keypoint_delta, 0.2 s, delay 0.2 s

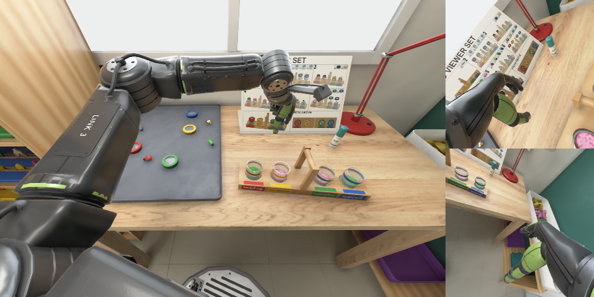R 497 273 -75, 0 100 0, 47 0 88, 96, tips 15 -12 123, 21 106 124, 4 106 125, -13 107 122, -28 104 102. L 190 322 435, 2 100 0, -61 1 -79, 52, tips 15 -14 125, 24 -81 126, 6 -81 126, -10 -40 66, -21 -39 60. Base. Head 20 45. Camera 1192, 0 71 71, 100 0 0

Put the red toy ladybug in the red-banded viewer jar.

R500500500t500500500i500500500r500500500 L380516503515500486483501514t500500500i500499500r500500500l501500499 B500500500
